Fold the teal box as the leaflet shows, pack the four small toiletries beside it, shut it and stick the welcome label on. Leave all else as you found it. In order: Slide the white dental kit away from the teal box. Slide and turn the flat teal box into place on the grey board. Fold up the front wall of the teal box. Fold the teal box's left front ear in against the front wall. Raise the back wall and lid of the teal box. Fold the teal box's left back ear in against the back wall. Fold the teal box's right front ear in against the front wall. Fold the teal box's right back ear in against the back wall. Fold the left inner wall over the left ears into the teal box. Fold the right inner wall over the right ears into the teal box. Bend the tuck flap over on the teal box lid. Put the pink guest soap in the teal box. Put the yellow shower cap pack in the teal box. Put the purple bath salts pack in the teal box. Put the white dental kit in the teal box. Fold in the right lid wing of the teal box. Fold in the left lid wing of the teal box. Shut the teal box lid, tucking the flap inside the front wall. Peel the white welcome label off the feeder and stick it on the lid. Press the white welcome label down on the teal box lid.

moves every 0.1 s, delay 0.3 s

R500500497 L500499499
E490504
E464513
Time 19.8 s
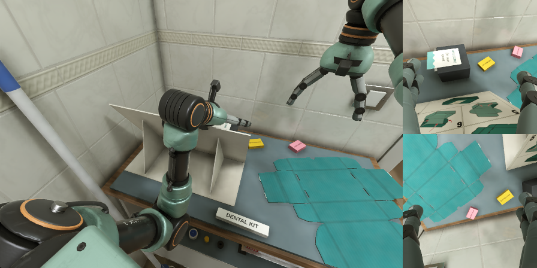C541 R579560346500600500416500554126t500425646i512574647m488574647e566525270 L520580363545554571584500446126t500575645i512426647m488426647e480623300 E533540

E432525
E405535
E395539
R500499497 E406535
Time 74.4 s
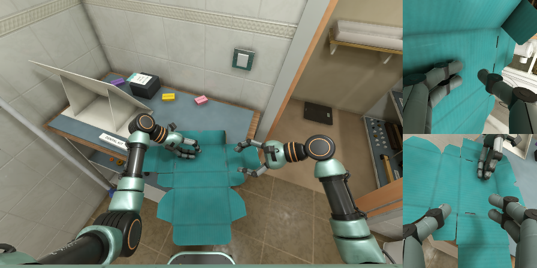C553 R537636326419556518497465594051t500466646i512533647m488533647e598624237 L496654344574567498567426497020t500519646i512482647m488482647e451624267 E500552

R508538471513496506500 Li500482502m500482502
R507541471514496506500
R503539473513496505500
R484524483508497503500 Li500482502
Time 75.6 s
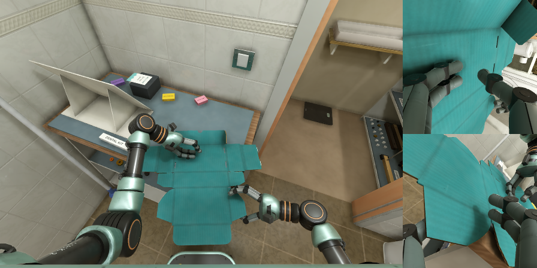C553 R529658297408529526499432573051t500466646i512533647m488533647e590622206 L496654344574567498567426497020t500519646i512482647m488483647e451625268 E500552

R494476525489502497500
R495477529488502496500t500502500
R495480531488502496500t500503500
R496484533488502496500
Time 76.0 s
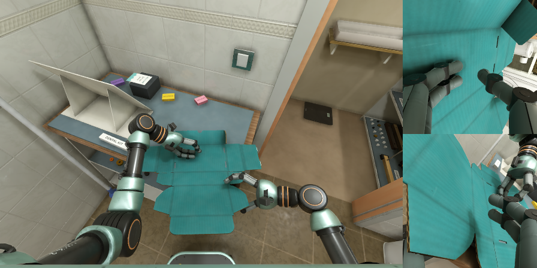C553 R526647303409535523498441580052t500464646i512533647m488533647e590624212 L496654345574567498567426497020t500519646i512482647m488483647e450624268 E500552

R497490535488503495500t500504499
R497495537488503494500
R497498537488502493500t500505499
R497503536489502493500
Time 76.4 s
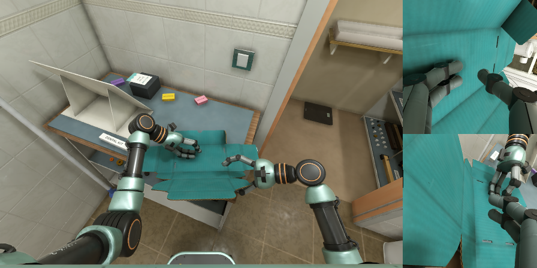C553 R525638315412544519497456590052t500464646i512533647m488533647e586628228 L496654345574567498567426496020t500519646i512482647m488483647e451624268 E500552

R498507534489502493500
R498509529491502494500t500505500
R499509524493501495500
R499507515496501497500
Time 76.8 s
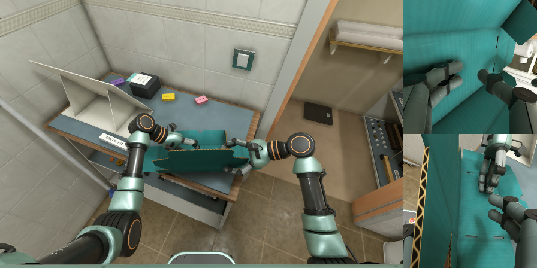C553 R524637329417554513497472596051t500465645i512533647m488533647e577630246 L496654344574567498567426497020t500519646i512482647m488483647e451625268 E500552

R500506505
R507514492
R515522482
R524525481500500499500 Lm500480504
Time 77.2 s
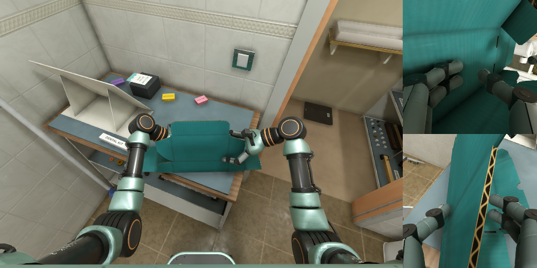C553 R524640337421560508497483598050t500466646i512533647m488533647e571628258 L496654344574567498567426497020t500519646i512482647m488483647e451624267 E500552

R529523489500500498500
R528518500499500497500t500502499 Li500482503m500480503
R521509510498501496500t500501499
R508499521497501496500
